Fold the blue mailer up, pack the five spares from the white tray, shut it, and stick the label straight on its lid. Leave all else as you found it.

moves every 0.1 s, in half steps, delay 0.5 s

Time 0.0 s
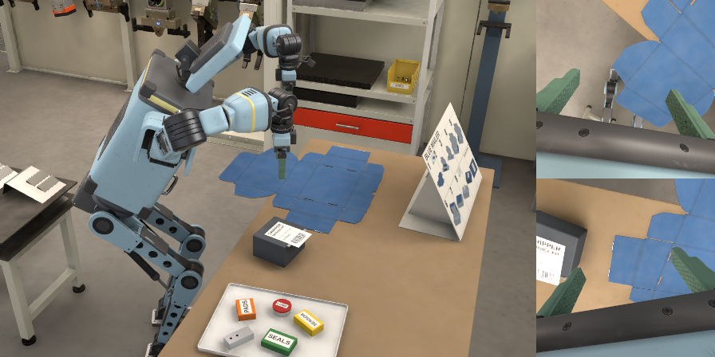C531 R509735668500600500496500600110e445683627 L517732783499600500505500400110e480694848

hold
R500496500 L500496500
R500486500e496484501 L500486500e511510500
R498474501e495468504 L498472501e514510498
R500462500e493456505 L498462501e512496497
R500452500499500498500e494452507 L498454501e508484493
R500442500e492448507 L499444498499500498500e504476490
R498448501e494450507 L499448498e503474492
R498452501e494450507 L500452500e501470493
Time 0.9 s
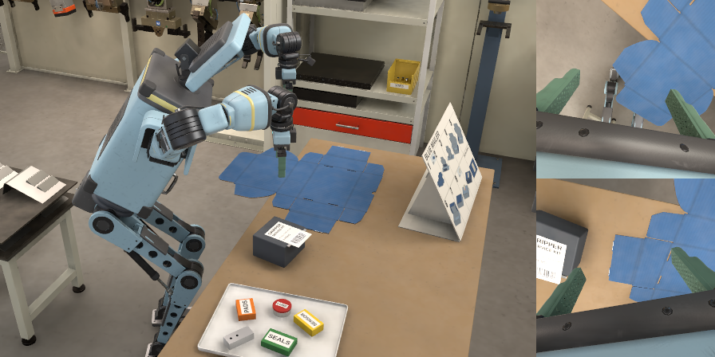C531 R508733668500600501496499600110e444682627 L517729783499600500505500400110e481695848

R500460500e495454504 L500460500e500468494
R500458500e495454504 L500458500502500499500e498466494
R500458500e495454504 L500456500e497466493
R500456500e493452505 L498454501e495464493
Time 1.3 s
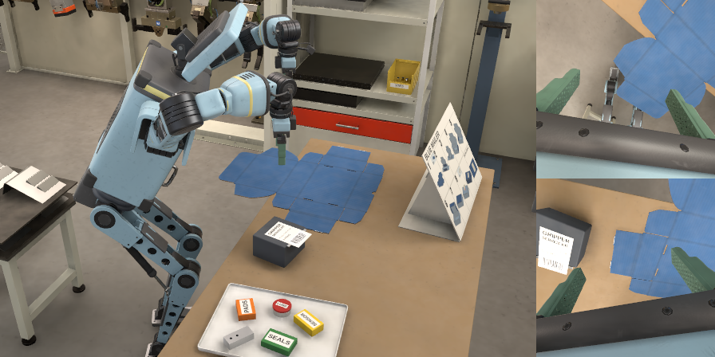C531 R508722668501600500496500600110e443671628 L517718783500600500505500400110e483692846

R500456500499500498500e493450505 L498456501e494464496
R500458500e491450506 L500458500e491462495
R500460500e493452505 L500460500e491464495
R500460500e493452505 L500462500e490464496
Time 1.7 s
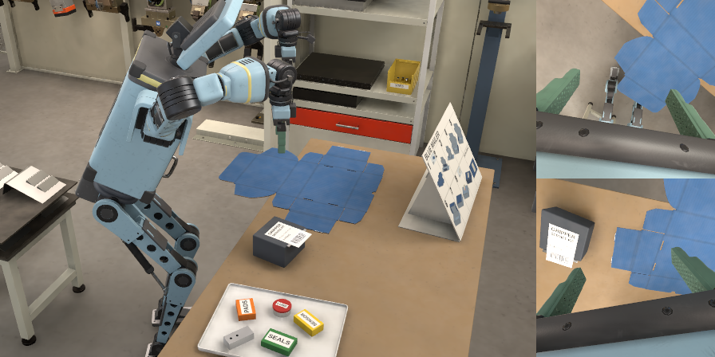C531 R508713669501600500496500600110e442661630 L517709783501600500505500400110e483685845

R500458500e494450507 L499460498e489462494
R500464500e495450509 L500464500e486464493
R500470500501500502500e497452510 L503470501e486466493
R503480501e500456511 L503480501e484472491
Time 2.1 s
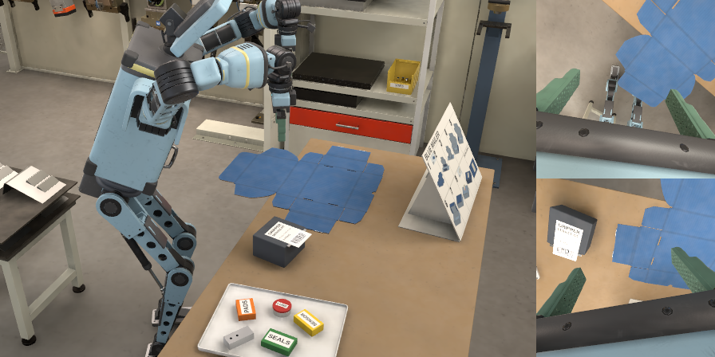C531 R508703669502600500496500600110e441650631 L516699783501600500505500400110e482677843

R504494500501500502500e506474509 L504496500499500503500
R504504500e506494504 L504506499
hold
R500496500500500500500
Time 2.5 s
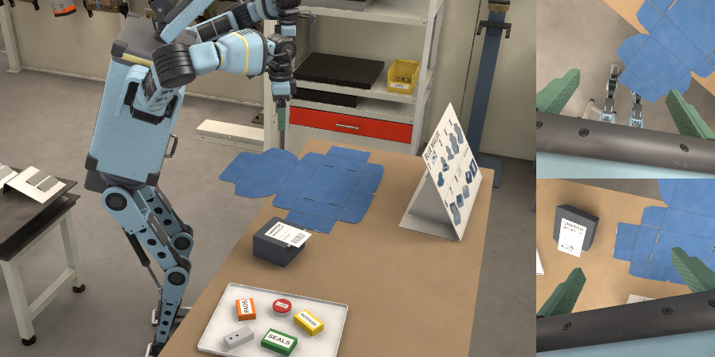C531 R508695668502600500496500600110e440640633 L516691783501600500505500400110e479669842

hold
hold
B502501497
B510504486
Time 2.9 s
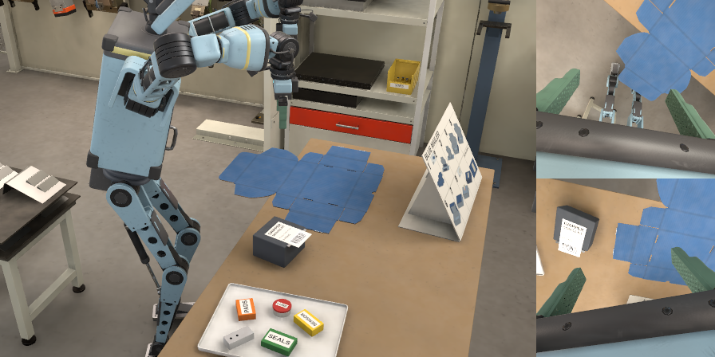C531 R509695669500600500496500600110e441634634 L517691783499600500505500400110e477666841

B523509471
B535513455
L510504504 B545516443
B552518434
